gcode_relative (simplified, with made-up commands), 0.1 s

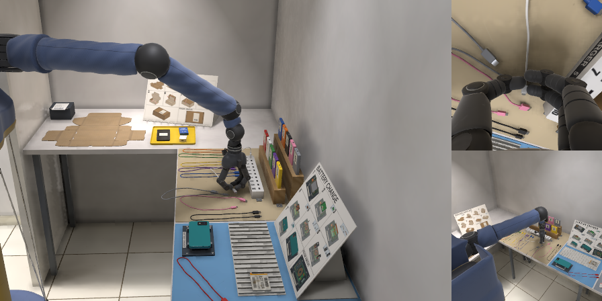R 122 -1083 22, 0 0 -100, 48 -88 0, 0, tips 0 -13 159, 15 5 157, -15 11 161. Base. Camera -1654 -1014 1012, 91 -2 -42, -1 -100 3

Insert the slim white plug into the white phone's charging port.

G91 G1 X1.5 Y-1.0 Z11.7 A-1.2 B-0.3 C7.8 S0.0
M100 (middle) 0.0 1.0 0.0
